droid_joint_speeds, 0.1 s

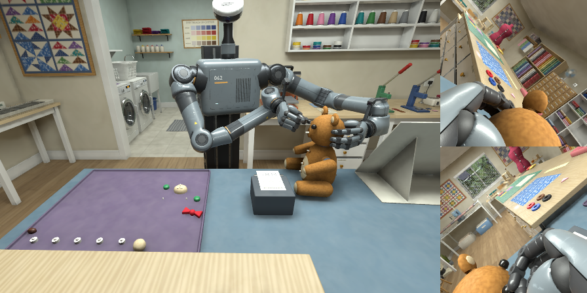R joints 35 -1 -73 108 -40 -100 154, 447 177 227, 71 64 -29, 64 -76 -10, 0, tips 14 48 104, 24 44 105, 6 44 72, -13 40 65. L joints 9 65 -4 97 151 -65 10, 503 229 215, -38 -92 -1, -92 38 2, 96, tips 16 20 119, 28 -93 126, 6 -98 126, -17 -92 122. Torso joints 625. Base. Camera 1067 -293 469, -88 22 -42, 24 97 -2

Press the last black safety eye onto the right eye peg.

[0.04, -0.06, 0.05, -0.17, 0.04, 0.09, 0.04, 1.00, 0.000, 0.000, 0.000, 0.003, 0.011, 0.007, 0.000, 0.000, 0.000, 0.000, 0.000, 0.000, 0.01, -0.01, -0.01, -0.01, 0.00, -0.01, 0.00, 0.13, 0.000, 0.000, 0.000, 0.000, 0.000, 0.000, 0.000, 0.000, 0.000, 0.000, 0.000, 0.000, 0.000, 0.000, 0.000, 0.00]
